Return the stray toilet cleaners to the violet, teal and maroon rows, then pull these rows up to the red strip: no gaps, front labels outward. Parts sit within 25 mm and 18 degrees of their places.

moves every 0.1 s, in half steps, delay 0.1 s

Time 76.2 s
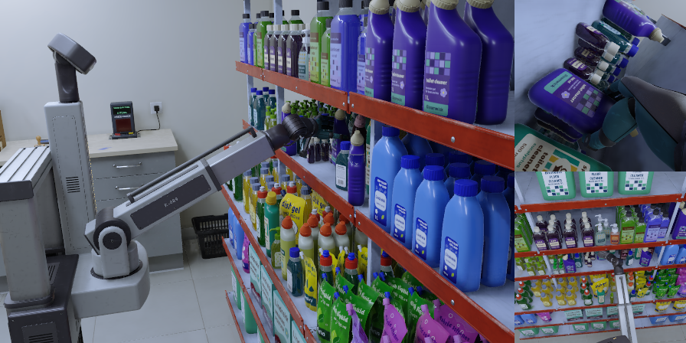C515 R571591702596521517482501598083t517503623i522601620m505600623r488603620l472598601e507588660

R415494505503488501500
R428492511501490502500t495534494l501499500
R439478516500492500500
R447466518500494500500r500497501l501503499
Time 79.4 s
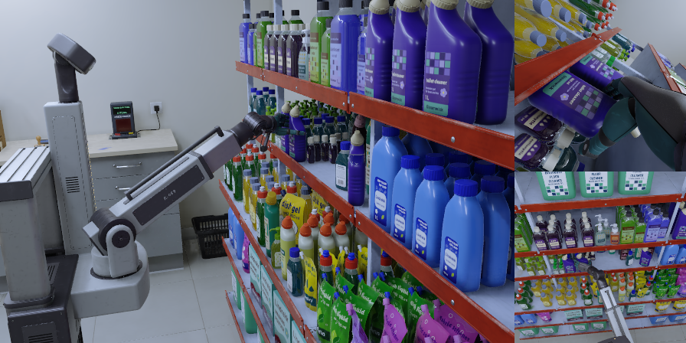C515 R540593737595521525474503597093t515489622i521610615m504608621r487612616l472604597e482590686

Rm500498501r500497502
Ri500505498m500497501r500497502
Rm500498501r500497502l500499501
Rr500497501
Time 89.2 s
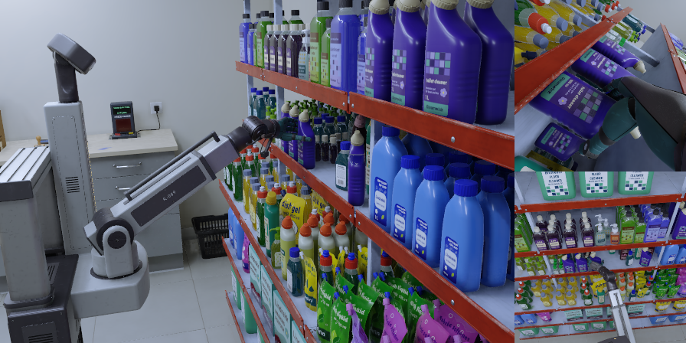C515 R546594711597522509490502600093t515489622i522612614m504606623r488606619l472606595e481591670

R499498498i499503499l500497502
R480492494500492500500l500497502
R461486487500484500500
R463484472499484498500i500502499
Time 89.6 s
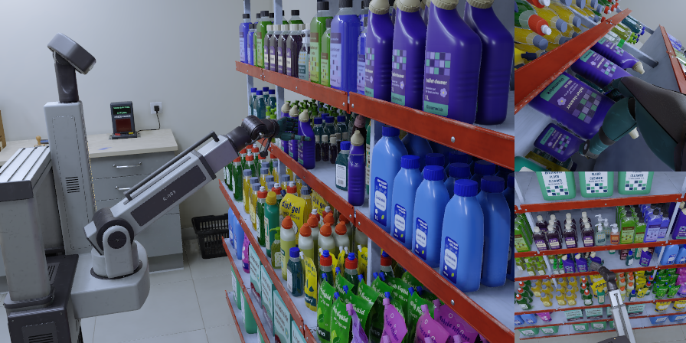C515 R542592711597521513486502599093t515490622i521613614m504606623r488606619l472603597e478590667

R474482457501484497500i500499500
R496476438504484495500i500496502
R520472428506488491500i500495503m500499500l500501500
R541472431505492490500i500494504l500500501
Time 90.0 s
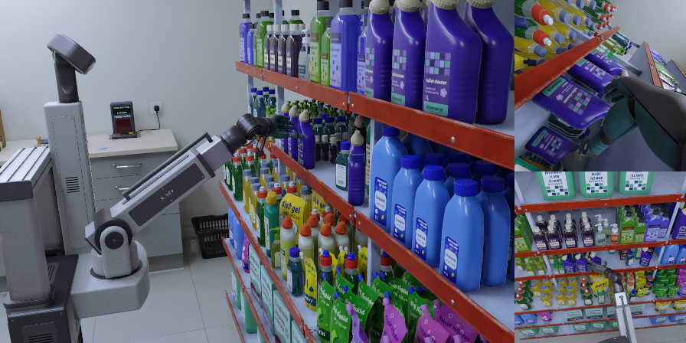C515 R539586698595517526474501596093t515490622i521611615m504606623r488606619l472602598e479588653

R556474442504494488500i501493504
R570482464505498490500t500502500i500497501m500499500
R578492485505502492500t500508502i500496501m500498501
R588500507501506494500t501500500i500498501m499500500
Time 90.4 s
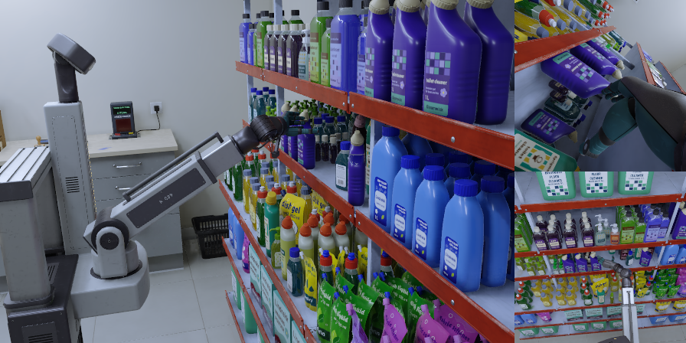C515 R553582690595509529471500596093t515492622i521606618m504604623r487606619l472602598e492587646

R596506526501508497500t500498500
R594510542502508499500t500496499
R588514551500508500500
R586516556499508498500
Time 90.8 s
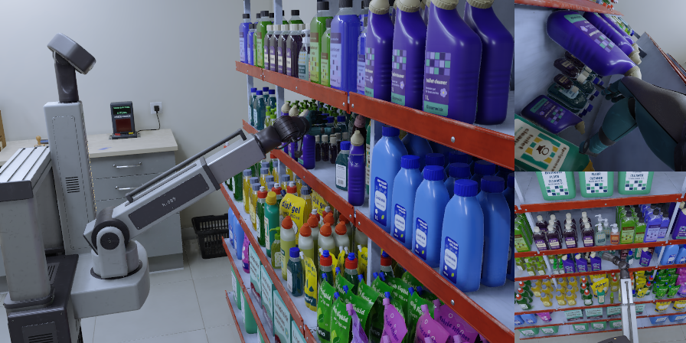C515 R573584699597507523477500597093t515490622i521604619m504605623r487606619l472602598e510587655

R585516554499508498500
R582516549500506500500
R578518540500506500500
R568516528
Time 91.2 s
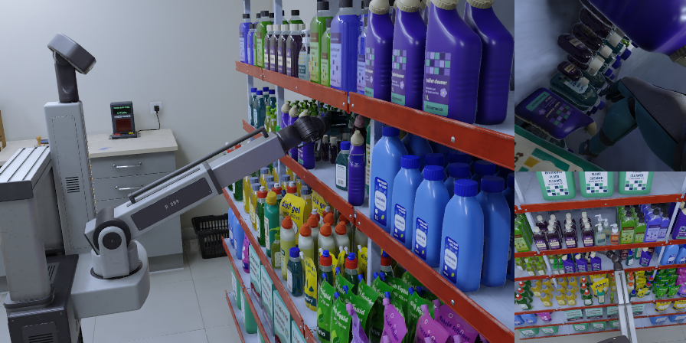C515 R592587709598507518482501598093t515490622i521604619m504605623r487606619l472602598e526590666

R553514516503502501500
R530508506
R510504501500500500500
hold
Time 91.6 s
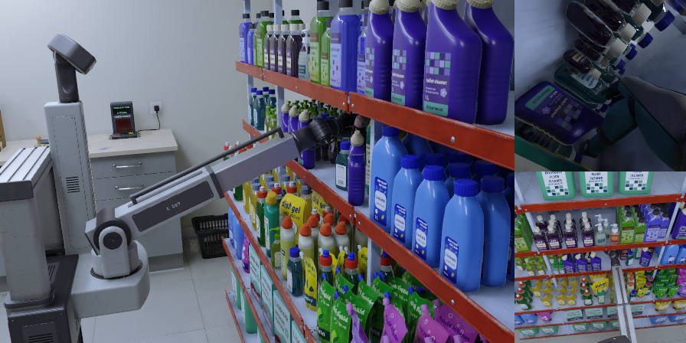C515 R600589712598507517483499598093t515490622i521604619m504605623r487606619l472602598e533591669

hold
R521500499502504499500
R541500497503506501500
R549506495
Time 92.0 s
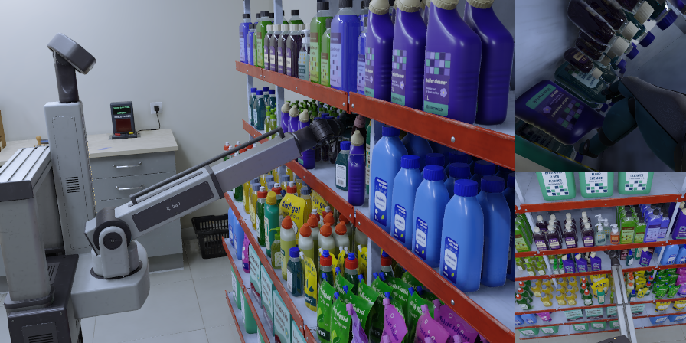C515 R604589712599507515485499599093t515490622i521604619m504605623r487606619l472602598e537592670

R546512494500502500500
R540518496
R531518497498500501500
R518512498
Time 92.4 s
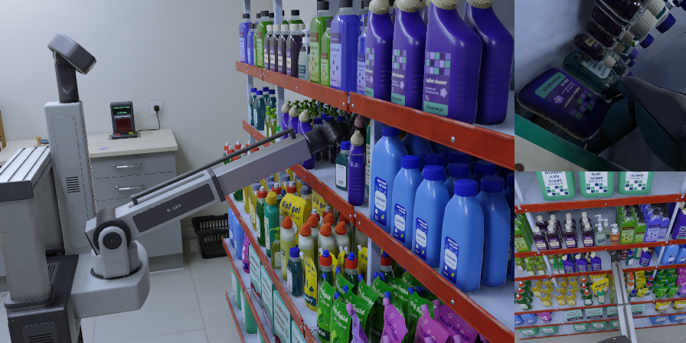C515 R613593711599507514486499599093t515490622i521604619m504605623r487606619l472602598e545594669

hold
hold
R499498498t500501500i500499501m500498500r500497500l500499501
Rt500505500i500496501m500495500r500494500l500497502
Rt500504500r500494500
